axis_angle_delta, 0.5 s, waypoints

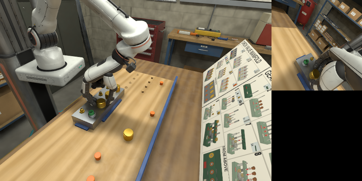R 502 -302 78, 0 1 -100, -98 -18 0, 39, tips 21 36 176, 34 97 178, 9 97 178, -14 57 89, -30 56 80. Base. Camera 694 -722 454, -10 81 -58, 99 16 6

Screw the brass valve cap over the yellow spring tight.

position: -0.1 0.0 0.2; rotation: -0.01 0.00 1.00 61.8; gripper: 3.9; thumb: -0.1 0.0 0.0; index: 0.0 -0.1 0.0; middle: 0.0 0.0 0.0; ring: 0.0 0.0 0.4; little: 0.1 0.0 0.3
base: 0.0 0.0 0.0
